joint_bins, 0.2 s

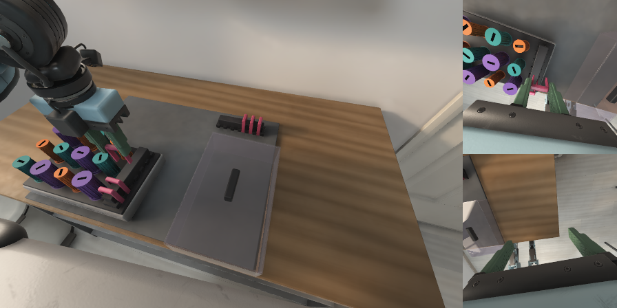R joints 14 133 41 112 133 -87 44, 411 -282 1083, 0 0 -100, 0 -100 0, 110. L joints 125 65 -76 128 -79 102 -114, 398 286 942, 1 0 -100, 2 -100 0, 33. Torso joints 331. Base. Head 11 52. Camera 212 15 1224, 60 12 -79, 20 -98 0

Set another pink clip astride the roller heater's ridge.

128 128 128 128 128 128 128 255 118 137 126 137 119 119 115 55 128 128 128 128 128 128
